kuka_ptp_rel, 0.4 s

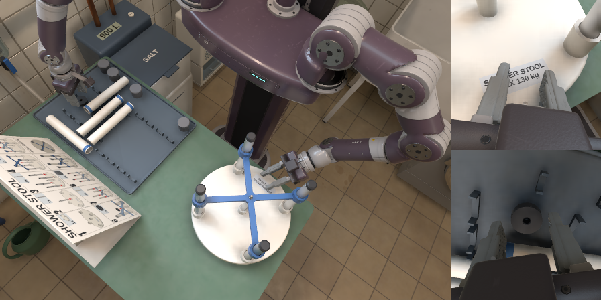R joints 39 65 41 52 0 22 25, 384 -454 48, 0 0 -100, -90 -43 0, 50. L joints 90 91 29 95 83 45 138, 216 236 46, 70 -47 -53, -55 -83 0, 36. Torso joints 927. Base. Camera 617 243 968, -39 -18 -90, -60 79 10

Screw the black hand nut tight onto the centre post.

R: PTP_REL {A1 0.06, A2 4.41, A3 -1.38, A4 -2.94, A5 0.00, A6 -0.09, A7 -0.06}
